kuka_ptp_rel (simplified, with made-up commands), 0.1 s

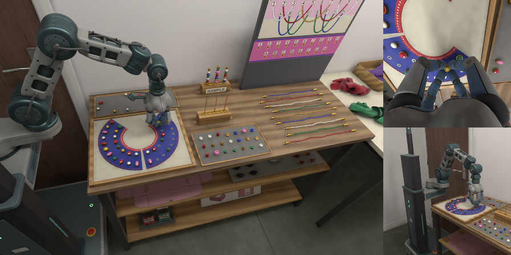R joints 86 5 27 96 0 57 -38, 67 -577 63, 0 0 -100, 61 -79 0, 15, tips 0 -17 157, 18 0 157, 0 16 157, -16 0 157. Torso joints 540. Base. Camera -612 -480 787, 63 -23 -74, -26 -96 7

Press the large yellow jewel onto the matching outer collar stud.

PTP_REL {A1 1.23, A2 0.32, A3 2.35, A4 -3.65, A5 0.01, A6 1.29, A7 -1.56}
GRIP(11.5)
